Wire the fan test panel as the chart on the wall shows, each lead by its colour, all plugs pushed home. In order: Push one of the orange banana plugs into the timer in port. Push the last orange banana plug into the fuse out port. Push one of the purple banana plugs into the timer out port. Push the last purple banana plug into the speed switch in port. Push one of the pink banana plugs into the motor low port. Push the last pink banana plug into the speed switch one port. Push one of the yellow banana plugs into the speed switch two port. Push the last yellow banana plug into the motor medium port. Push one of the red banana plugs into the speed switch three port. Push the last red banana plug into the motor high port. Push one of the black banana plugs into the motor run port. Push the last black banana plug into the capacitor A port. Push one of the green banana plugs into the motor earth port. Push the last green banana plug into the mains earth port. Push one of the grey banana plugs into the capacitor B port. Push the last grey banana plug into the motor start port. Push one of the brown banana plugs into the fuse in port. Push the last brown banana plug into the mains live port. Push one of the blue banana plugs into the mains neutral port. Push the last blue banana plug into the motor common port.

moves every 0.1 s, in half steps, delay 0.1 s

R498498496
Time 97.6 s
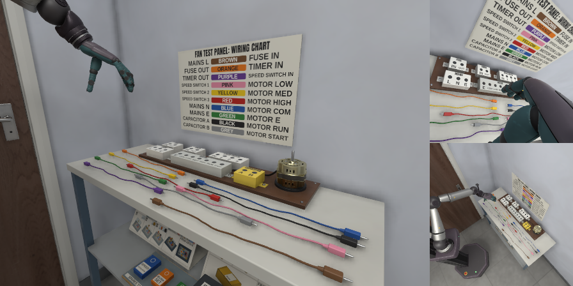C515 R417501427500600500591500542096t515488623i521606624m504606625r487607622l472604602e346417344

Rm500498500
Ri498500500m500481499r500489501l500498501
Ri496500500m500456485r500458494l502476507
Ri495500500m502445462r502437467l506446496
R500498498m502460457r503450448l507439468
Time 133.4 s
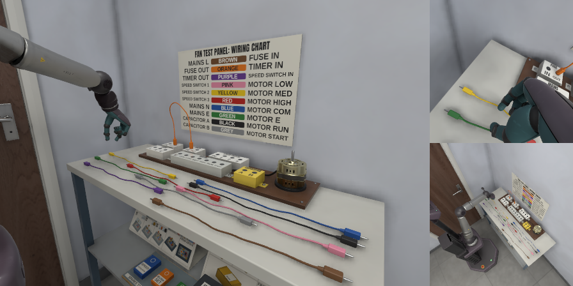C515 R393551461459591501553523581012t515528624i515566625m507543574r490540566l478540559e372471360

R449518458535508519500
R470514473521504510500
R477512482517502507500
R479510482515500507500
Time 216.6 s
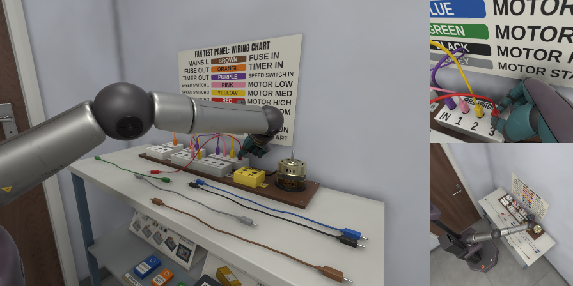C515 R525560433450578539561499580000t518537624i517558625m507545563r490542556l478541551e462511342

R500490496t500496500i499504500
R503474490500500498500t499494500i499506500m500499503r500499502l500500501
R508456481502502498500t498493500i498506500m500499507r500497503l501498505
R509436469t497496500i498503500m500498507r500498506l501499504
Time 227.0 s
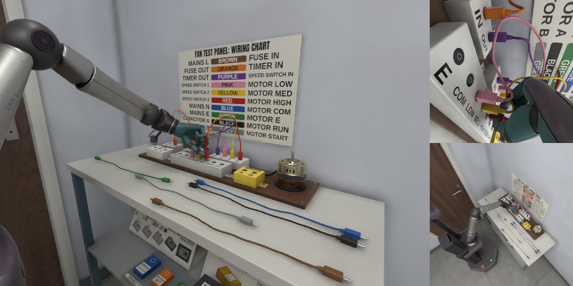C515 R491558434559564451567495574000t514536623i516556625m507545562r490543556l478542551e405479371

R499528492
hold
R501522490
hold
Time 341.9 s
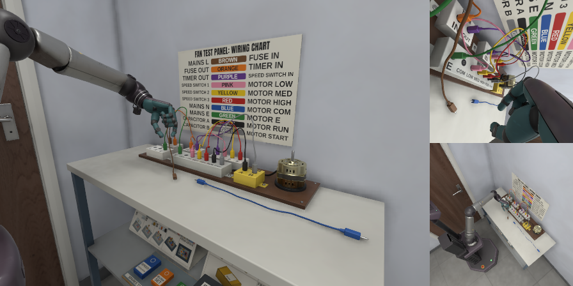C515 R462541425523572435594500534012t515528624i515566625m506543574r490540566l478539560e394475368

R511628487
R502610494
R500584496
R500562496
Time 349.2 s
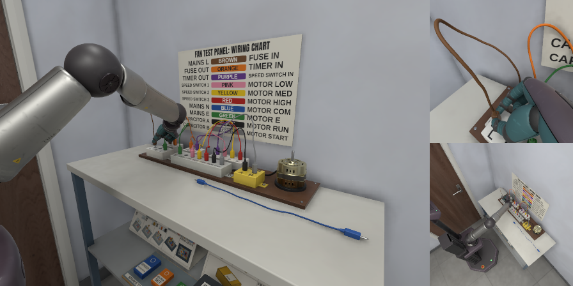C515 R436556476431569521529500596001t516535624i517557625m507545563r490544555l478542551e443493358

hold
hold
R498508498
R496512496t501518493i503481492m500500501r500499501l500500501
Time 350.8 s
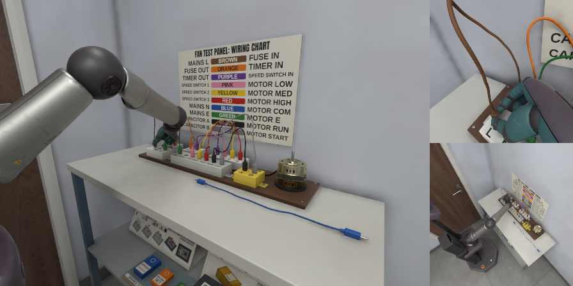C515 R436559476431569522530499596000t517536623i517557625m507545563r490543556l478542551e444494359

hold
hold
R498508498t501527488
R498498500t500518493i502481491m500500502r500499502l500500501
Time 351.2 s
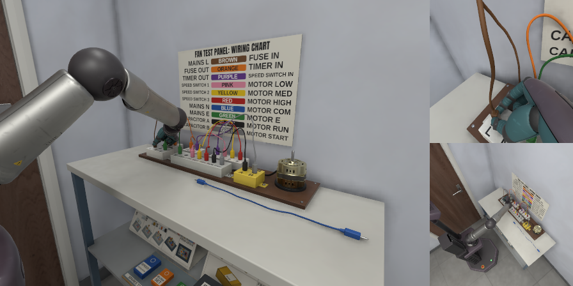C515 R436560476431569522530499596000t517536623i517557625m507545563r490543556l478542551e444495359

R500494500t499503499i500497498m500499504r500499504l500499503
R502490498t499493501i499508501m499499509r500499505l501498505
R507476493t499492501i499510501m500499506r500499504l500499504
R511456487t499493501i499510501r500499504
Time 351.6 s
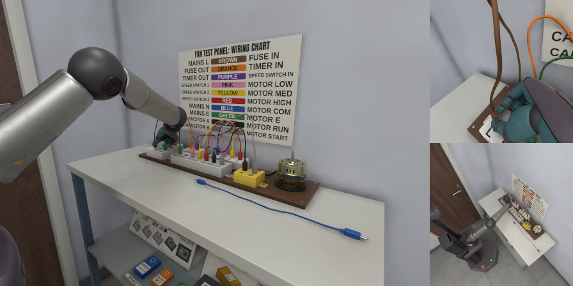C515 R436559477431569521529500596003t516533624i516559625m507543567r490542560l478540554e444495359

R518434479i499504500m500500502l500500502
R519418467t500499500i499500500r500500502
R512418435500504500500t500501500i500499500m500500502r500500502l501500502
R503430398500510500500i500499500m500500502
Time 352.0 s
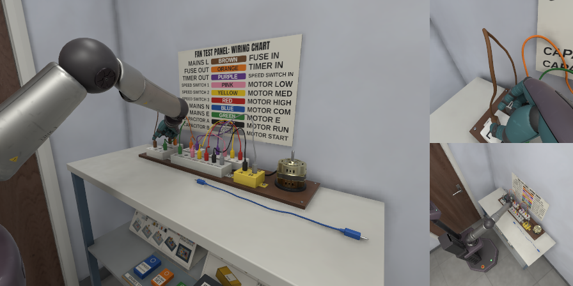C515 R439550474431569521530500595014t515527625i515567626m506543572r490541564l478540558e441490355

R503456368500516500500
R516476357498518498500r500499501l500499501
R548482364498518498500
R579476378498518498500
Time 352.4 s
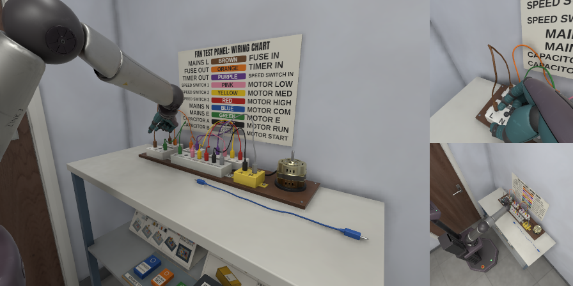C515 R441541455433569527537500593012t515528625i515566626m507543574r490541566l479540559e435478338

R604466390498518500500
R613462397498518500500
R617460397498518498500e492494451
R617460399500518498500
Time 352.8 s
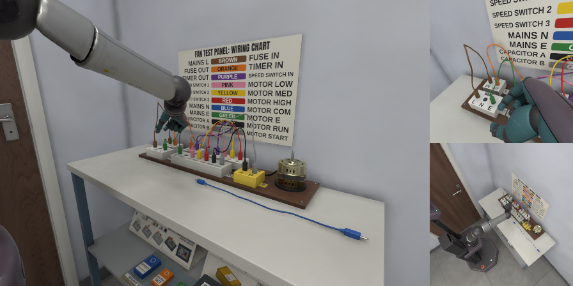C515 R456536436437570534547500588012t515528625i515566626m507543574r490540566l478539560e429473325

R617460397498518498500
R615464399498518498500
R611484403498516498500
R602514410500516500500
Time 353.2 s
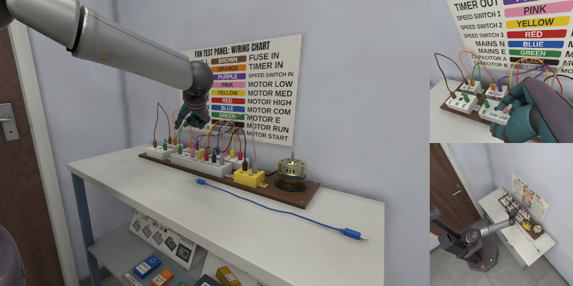C515 R477529419442571540557500582012t515528625i515566626m507543574r490540566l478539560e429472318

R574564434
R541610461500506500500
R515642485
R502650496
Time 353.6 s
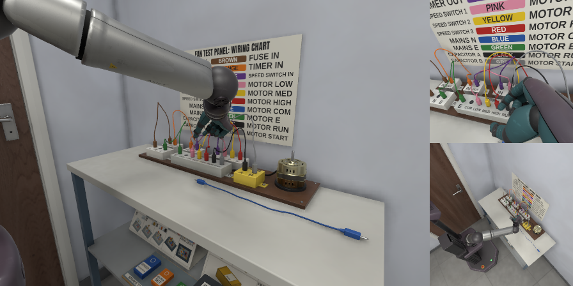C515 R491537408445571544562500578012t515528625i515566626m507543574r490540566l478539560e435476314

R496636498
R496612498
R496584498
R498562500
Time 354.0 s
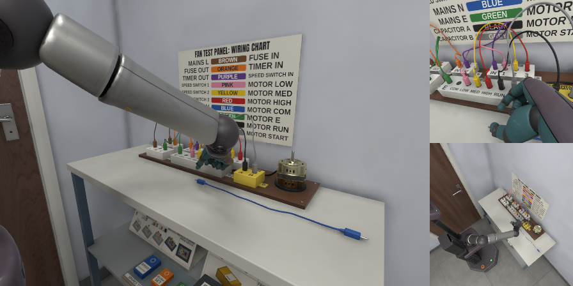C515 R491561407445571544563500578012t515528625i515566626m507543574r490540566l478539560e444484312

R498544500
R498530500
R498518500
hold
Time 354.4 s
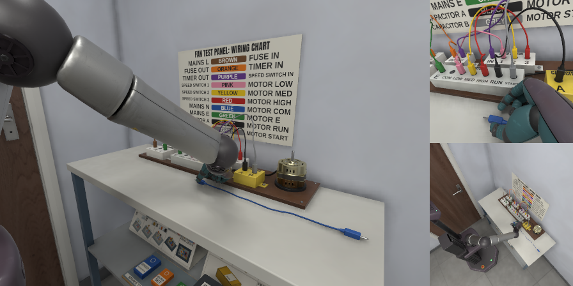C515 R492570407445572544563500578012t515528625i515566626m507543574r490540566l478539560e449489311

hold
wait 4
R498496500
hold
hold
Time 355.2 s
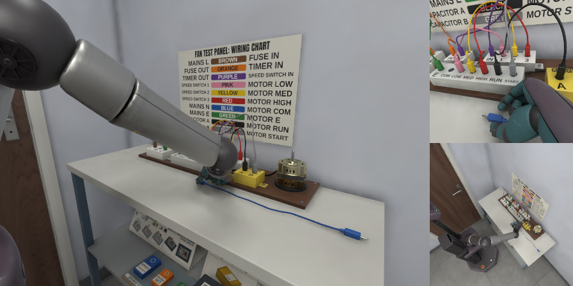C515 R491571407446572544563500578012t515528625i515566626m507543574r490540566l478539560e449489311

hold
R496504500t500506500i500494500
R496508502500498500500
R496508502t500506500i501493500
R498504500t500506500i501493500
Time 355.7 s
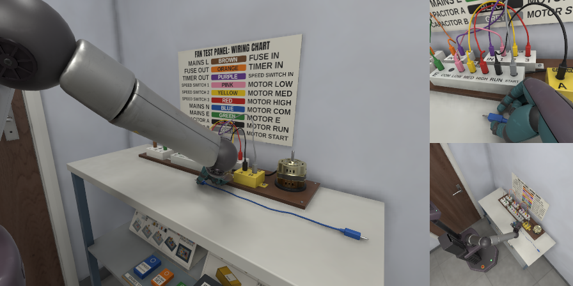C515 R491572407445572544563500578006t515532625i515562626m507543574r490540566l478539560e449489312

Rt500505500i501494500
Rt500503499i500496499
Rt500507497i501492497m500500499r500501499l501500499
R498498500t501511496i502488495m500500497r500500497l501500497
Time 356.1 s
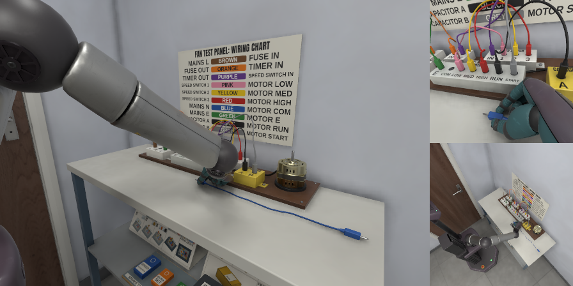C515 R491572408445572543562500578002t515535625i516559627m507543574r490540566l478539560e450490312

R500490498t501513495i502487495
R502478496t501514496m500500497r500500497l501500497
R505462492m500500497r500500497l501501497
R507454491t501513496m500500497r500500497
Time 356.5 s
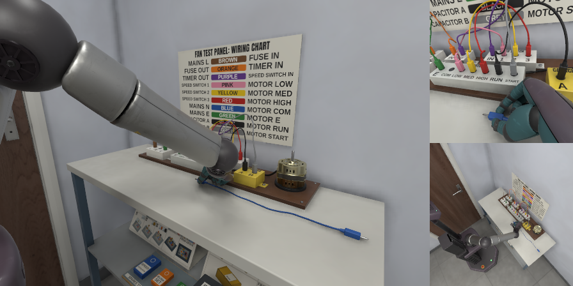C515 R491572408445572543562500578000t515535624i516557626m507543571r490540563l479539557e449489312

R507462493
Rm500500497r500500497l500500498
hold
hold
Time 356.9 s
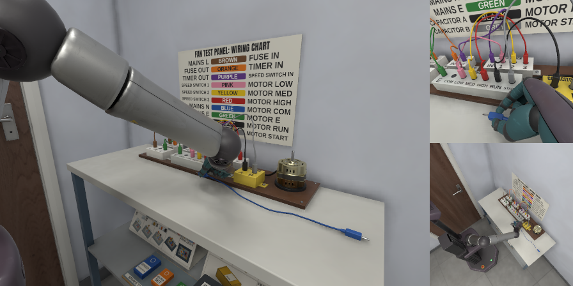C515 R493565406445572543562500578000t515535625i516558626m507544567r490540560l479540554e447487312

Rm500500497r500501498l500501499
hold
R481494508497500494500
R454488526489500485500t502513496m500501499r499501499l500501499
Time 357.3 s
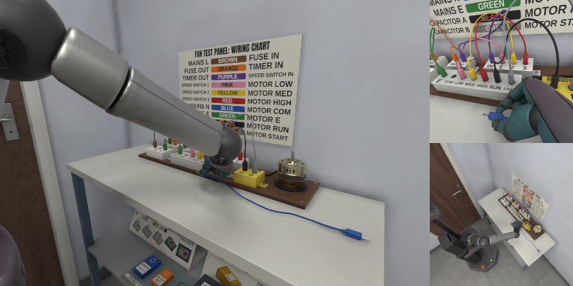C515 R493565406445572543562500578000t515535625i516558626m507544564r490541557l479541552e447487312

R414480549480500472500
R380474570471500461500
R357470582466500455500r500502499
R346470587462500453500
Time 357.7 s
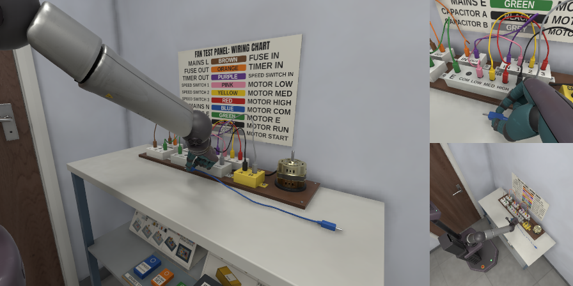C515 R479563415458584534562500578001t515535625i516558626m507545563r490541556l478542551e437477317

R350470584464500453500e349436580
R365470577469500457500e370458561
R378472570473500460500e396474547
R384474566475500464500e418486541
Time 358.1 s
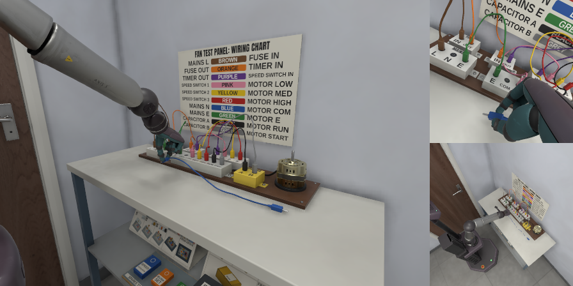C515 R458559426479596516562500579001t515535625i516558626m507545563r490543556l478542551e412465331

R386476567475500464500e436494543
R384476568473500462500e452500548
R373474576471502457500e462508565
R366470585468502451500
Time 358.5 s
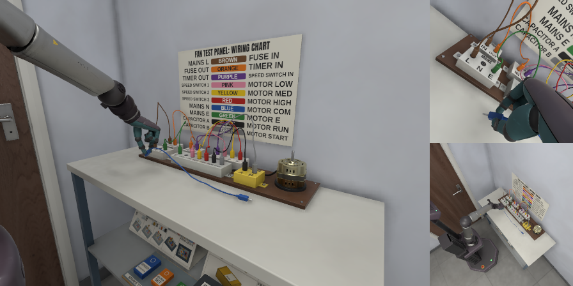C515 R436556438503600499561499579001t515535625i516558626m507545563r490543556l478542551e400464338

R385466601463502445500
R422462610459500440500
R493462612459500442500
R557464605460500446500
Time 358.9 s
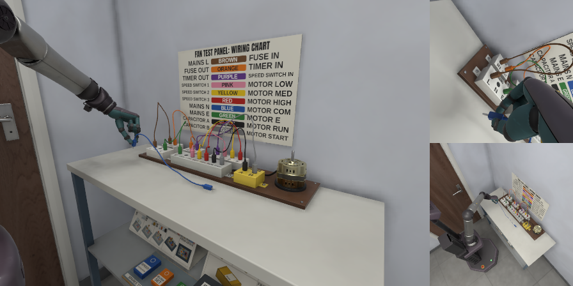C515 R420550455534591478561497579001t515535625i516558626m507545563r490543556l478542551e395469356

R598474595464502451500
R606492581467500457500
R580520557476500470500
R548542530
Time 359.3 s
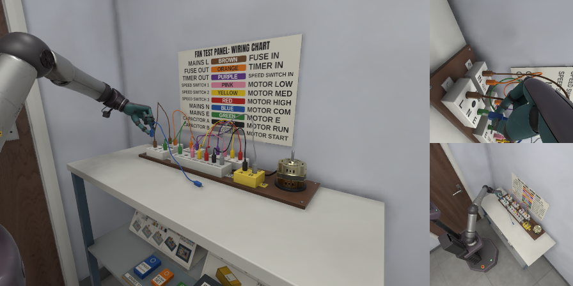C515 R435545471556573460561496579001t515535625i516558626m507545563r490543556l478542551e394483379

R523548510495500492500
R508542501
R502528498
hold
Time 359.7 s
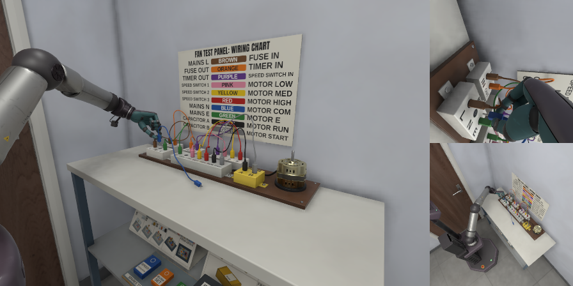C515 R439552473560568458561496579001t515535625i516558626m507545563r490543556l478542551e394490386

hold
R500500496
hold
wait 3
R502498496
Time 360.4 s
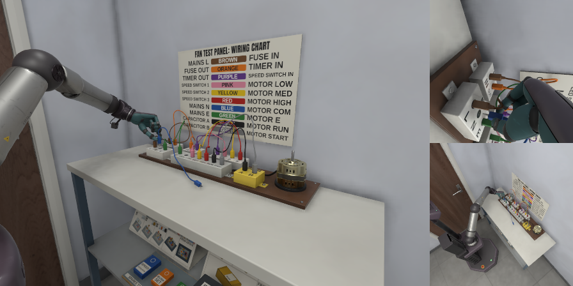C515 R439554473560568458560496580001t515535625i516558626m507545563r490543556l478542551e394491387

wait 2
R504502494
R505506492
R505512492
R502514494
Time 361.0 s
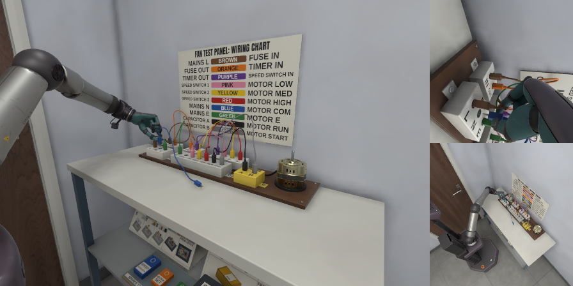C515 R439554473560568458560496580001t515535625i516558626m507545563r490543556l478542551e394490386

R500516496
R500514498
R500512498
hold
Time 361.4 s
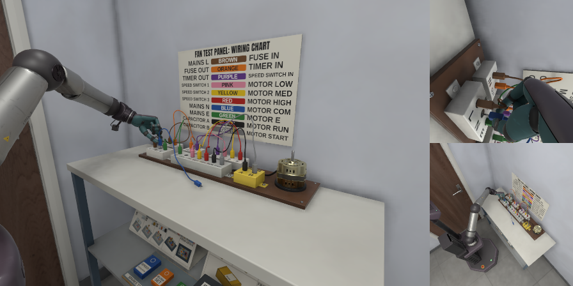C515 R440556472560568458561495579001t514536624i516558626m507545563r490543556l478542551e394491387

hold
hold
R500498496
R500488496e508498497
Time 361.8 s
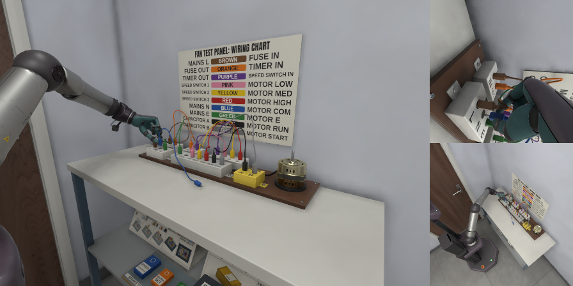C515 R440556473560568458560495579000t513536624i516558626m507545563r490543556l478542551e394491387

R500488496
hold
R500492496
hold
